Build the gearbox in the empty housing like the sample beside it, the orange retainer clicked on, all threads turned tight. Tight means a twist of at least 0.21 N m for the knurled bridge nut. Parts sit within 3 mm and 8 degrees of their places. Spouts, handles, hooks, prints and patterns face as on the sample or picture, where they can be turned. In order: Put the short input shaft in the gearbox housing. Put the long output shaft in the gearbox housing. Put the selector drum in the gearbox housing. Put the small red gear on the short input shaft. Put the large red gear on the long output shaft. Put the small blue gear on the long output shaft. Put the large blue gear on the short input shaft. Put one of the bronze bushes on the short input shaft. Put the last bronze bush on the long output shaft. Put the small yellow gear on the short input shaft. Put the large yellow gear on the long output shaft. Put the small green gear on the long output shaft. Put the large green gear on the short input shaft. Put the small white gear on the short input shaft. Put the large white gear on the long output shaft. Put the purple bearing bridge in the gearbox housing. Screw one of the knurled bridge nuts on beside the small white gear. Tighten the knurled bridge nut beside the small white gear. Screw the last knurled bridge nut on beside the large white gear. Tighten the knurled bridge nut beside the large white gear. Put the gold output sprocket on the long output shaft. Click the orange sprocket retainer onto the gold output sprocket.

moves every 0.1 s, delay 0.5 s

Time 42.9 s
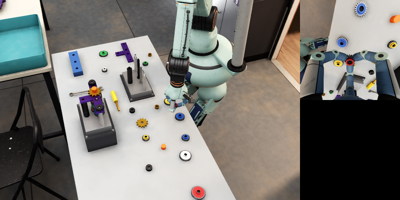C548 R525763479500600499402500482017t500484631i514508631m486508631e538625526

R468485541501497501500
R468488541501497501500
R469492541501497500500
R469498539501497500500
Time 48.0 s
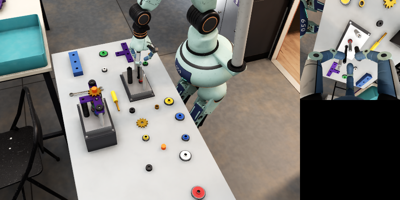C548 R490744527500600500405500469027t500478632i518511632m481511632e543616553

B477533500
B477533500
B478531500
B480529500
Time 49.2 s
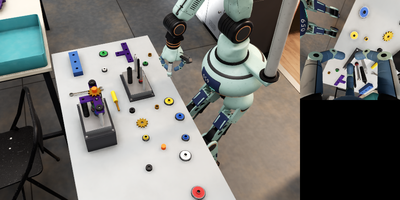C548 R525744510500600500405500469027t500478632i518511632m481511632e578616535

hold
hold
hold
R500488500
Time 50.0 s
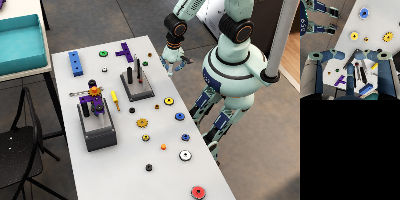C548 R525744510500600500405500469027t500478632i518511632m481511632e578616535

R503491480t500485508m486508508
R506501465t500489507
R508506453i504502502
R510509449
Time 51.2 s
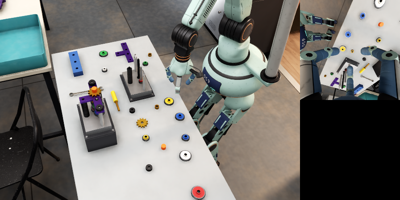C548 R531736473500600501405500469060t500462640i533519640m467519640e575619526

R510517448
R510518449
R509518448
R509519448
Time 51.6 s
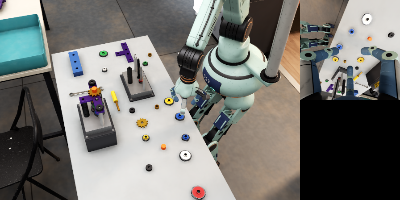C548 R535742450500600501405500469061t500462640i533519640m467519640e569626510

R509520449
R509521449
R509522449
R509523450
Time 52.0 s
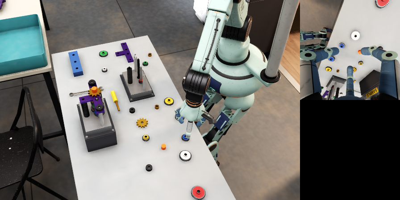C548 R540751425500600501405501469061t500461640i533519640m467519640e567636493

R509524452
R508527454
R506529461
R504528474
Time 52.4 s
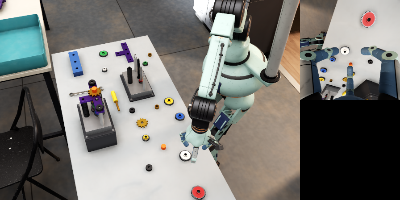C548 R543759406500600501405501469061t500461640i533519640m467519640e567652477

R501522489
R500512497
hold
hold
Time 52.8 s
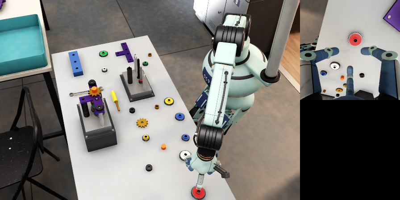C548 R547770387501600501405501469061t500461640i533519640m467519640e568673464

hold
R499507500
R498515500
R498520500
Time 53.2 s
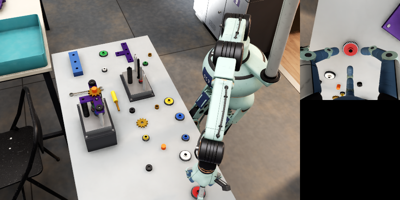C548 R547776384500600500405500469061t500461640i533519640m467519640e569679461

R498521500
R499517499
R500512499t500502498i498499496m503498496
R500508500t500503498i498499499m502499499
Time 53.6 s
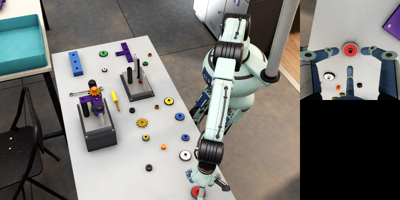C548 R547779384500600500405500469061t500461640i533519640m467519640e568681461

R500505500t500505499i495497499m505497499
R500506500t500502498i499500500m500499500
R500508500t500501500i496498498m504498498
R500510500t500504500i493496497m507496497
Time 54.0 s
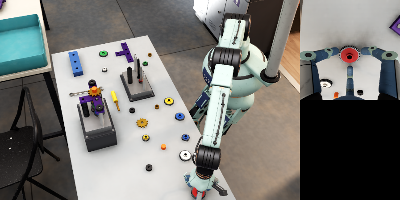C548 R547786384500600500405500469060t500462640i532519639m467519639e568686459

R500512500t500507499i490494495m510494495
R499512500t500506500i492495496
Rt500506499i492496495m508495496
hold
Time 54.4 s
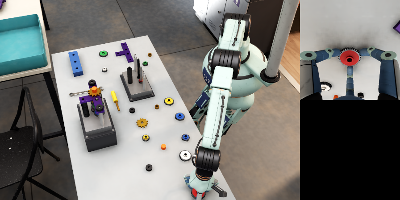C548 R547788384500600500405500469053t500465637i529517638m470517637e568687459

hold
R499510500
hold
R499509500
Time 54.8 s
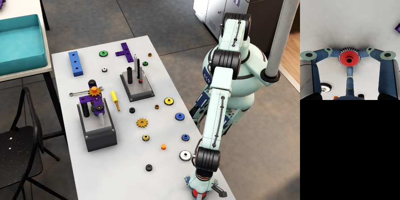C548 R547789384501600500405501469048t500466635i527515635m473515635e568688459

R499504500
R499499500
R499495500
R499491501
R498484504i493496497
R496479510
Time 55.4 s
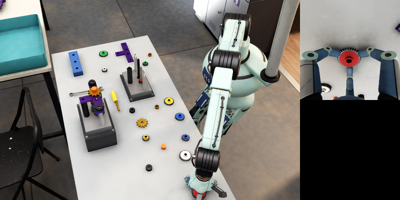C548 R547789384501600500405501469048t500466635i527515634m473515634e568688459

R491476523
R485475535
R482477543
R481480547
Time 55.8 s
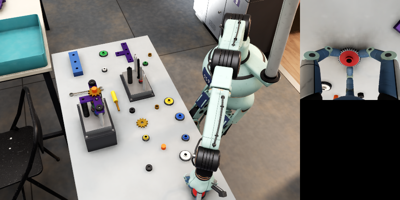C548 R546786384501600500405501469048t500466637i526515634m472515635e568684460

R481482548
R480483548
R480484548t500507497i494497498
R480485549
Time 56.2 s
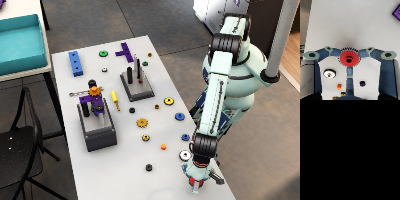C548 R541775398500600499405500469048t500466637i526515634m472515635e564665469

R480486548
R479486549
R479486549
R480487549
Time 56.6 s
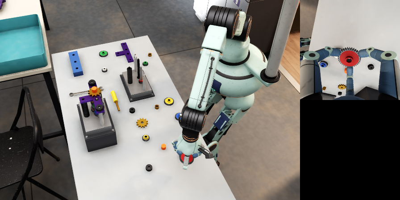C548 R533768417500600499405500469048t500466637i526515634m472515635e560650482

R480488549
R480488549
R480488549
R479488550
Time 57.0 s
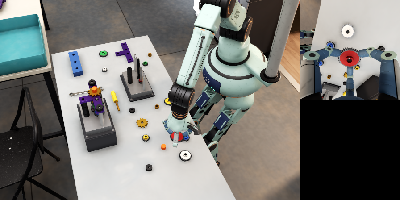C548 R525762438500600499405500469048t500467637i527515635m473516635e558639496

R480489549
R479489549
R479489549
R479489550
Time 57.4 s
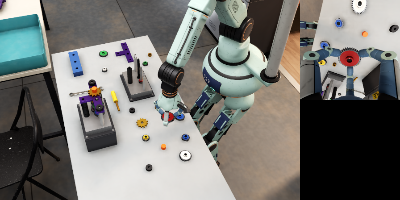C548 R515756462500600499405500469048t500467637i527515635m473516635e557632508

R480490549
R479491550
R479491550
R479491550
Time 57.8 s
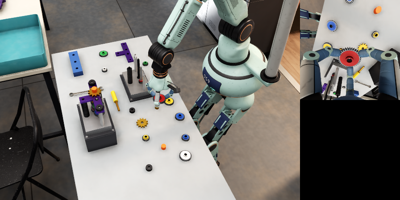C548 R508752481500600499405500469048t500467637i527515635m473516635e557627520

R479492550
R479494549
R480495548
R482498543
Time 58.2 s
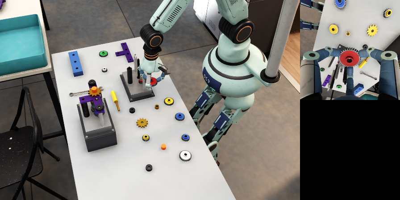C548 R499748503500600499405500469048t500467637i527515635m473516635e557625528

R487502530
R492505517
R497504506
Rt500507497i493498498m508496497
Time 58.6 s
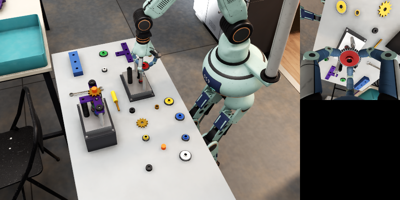C548 R489745527500600499405500469048t500467637i527515635m473516635e555625535

R500500500
hold
R500500500
R501504500
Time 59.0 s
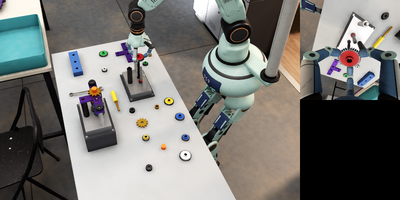C548 R486746536500600499405500469048t500467637i527515635m473516635e552626538

R501507500
R501510500
R501512500
R500519500
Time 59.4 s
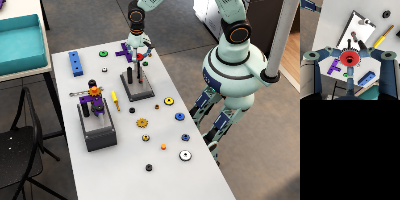C548 R485746536500600500405500469048t500468636i527516636m473517635e552626538

R500527500
R500533500
R500533500
R500527500
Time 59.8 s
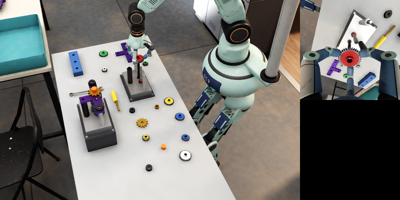C548 R486750536500600500405500469048t500468636i527516636m473517635e549628537

R500520500t500506496i494497498m506496498
R500510500t500502499i498499499m502499499
Rt500499501i501500501m499500501
Rt500496505i503501504m498501504
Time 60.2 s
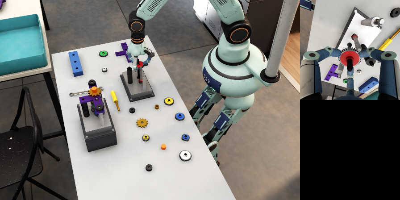C548 R486764536500600500405500470048t500468636i527516636m473517635e541633537

Ri502501504m498501504
Ri501501502
Rt500499500i502501501m498501501
Rt500499499i502501500
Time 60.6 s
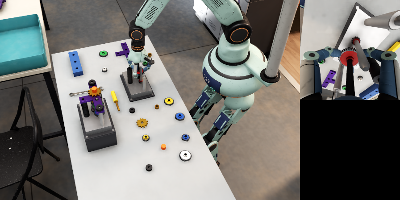C548 R486769536500600500405500469049t500468636i527516636m472517636e538636536

Ri503501500m498500500
Rt500498500m498500500
hold
Rt500499500
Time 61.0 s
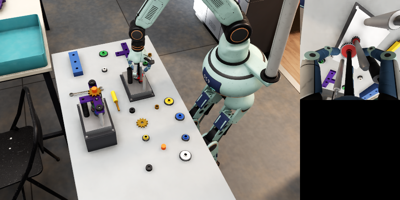C548 R486769536500600500405500469055t500464641i530518639m470518640e538636536

hold
R500498500
R500488500
R501475500
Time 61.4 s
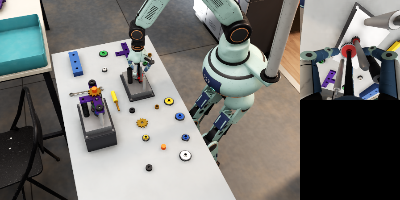C548 R486769536500600500405500469059t500462640i533519639m468519640e538636537

R501461500
R501453500t500502498i496498494m504498494
R501459496t500505493
R503470488t500505494i496498494m504498494
R506482472i496498497m504498497
R510491457i496498499m504498499
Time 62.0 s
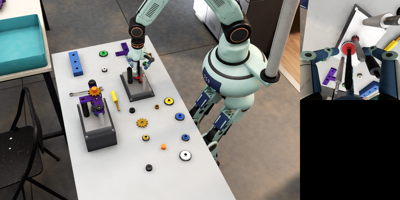C548 R486762536500600500405500469060t500462640i533519639m467519640e544631537

R514499450t500501499
R516503449t500502499
R518506449t500503499
R521508449t500499501m501499499
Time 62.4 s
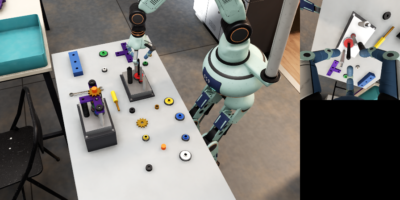C548 R487745530500600500405500470049t500467634i528516633m472516633e554625536

R524510450t500501500i496498498m504497498
R525511453t500502500i500499500m500499500
R526512455t500502499i497498499m502499499
R529513455t500503498i495497498m504498498
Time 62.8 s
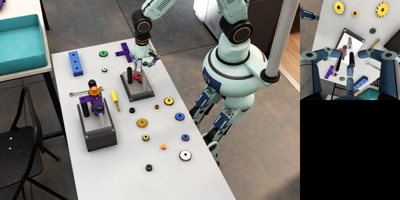C548 R493745511500600500405500469043t500468633i525515633m475515633e556625529

R530515457t500501500i501501501m498501501
R533517457i503502501
R534517459
R535518462
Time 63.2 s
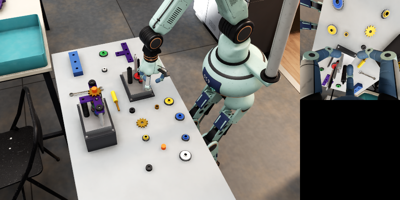C548 R503750489500600500405500469039t500470633i523513632m477513632e558627521

R535520464
R536522466
R535525469
R531527474
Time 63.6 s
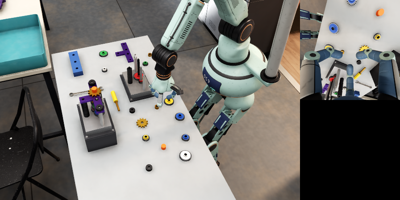C548 R517756470500600500405500469039t500471632i523513632m476513633e559630511

R520526484
R509522493
R502512498
hold
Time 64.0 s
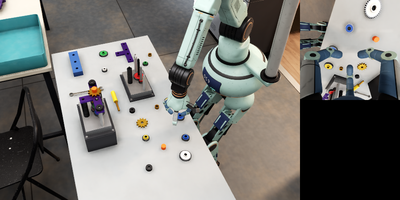C548 R532766455500600500405500469041t500471633i525514633m475514633e561635499

R500500500
hold
R500501500
R500508500
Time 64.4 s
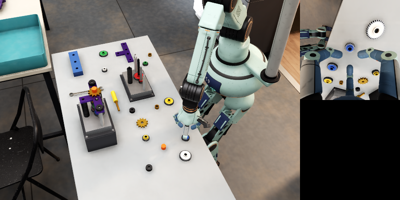C548 R540776449500600500405500469041t500471633i525514633m475514633e560640492

R500516501
R500522501
R500524500
R500521500
R500514500
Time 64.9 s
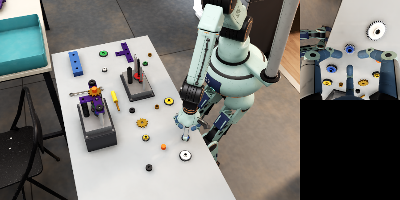C548 R540777449500600500405500469041t500471633i525514633m475514633e560641491

R501507500
hold
R500500500
Rt500504500i497498500m503498500
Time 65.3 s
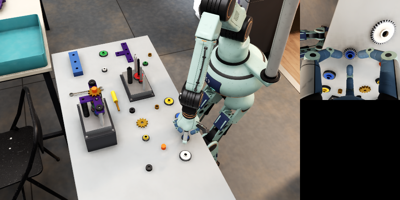C548 R540786449500600500405500469041t500471633i525514633m475514633e557647487

Rt500503499i497498499m503498498
Rt500505498i494497497m507497497
Rt500507497i492495495m509495495
Ri493496496
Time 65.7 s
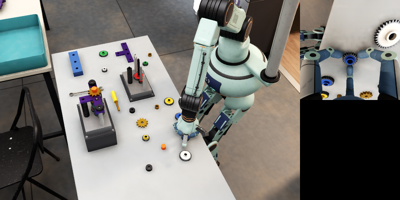C548 R540789449500600500405500469041t500471633i525514633m475514633e556648486

Rt500498501i501500501m499501501
Rt500499500i498499500m501500500
Rt500501499i497498499m503498499
R500501500t500501499i498499499m502499499
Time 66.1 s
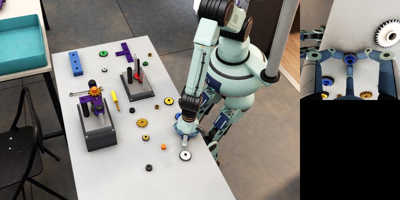C548 R540789449500600500405500469030t500477631i520511630m481511630e556648486

R500503500t500501500i498499500m502499500
R500505500t500502500
R500505500t500504499i495498499m505498499
Rt500505499i493496497m507496497
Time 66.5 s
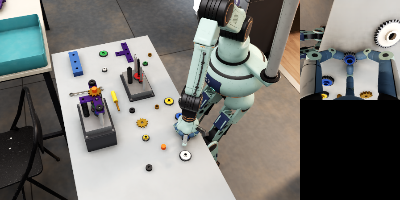C548 R540789449500600500405500469029t500476631i519511631m481511631e556648486

Rt500505499
hold
hold
R500499500
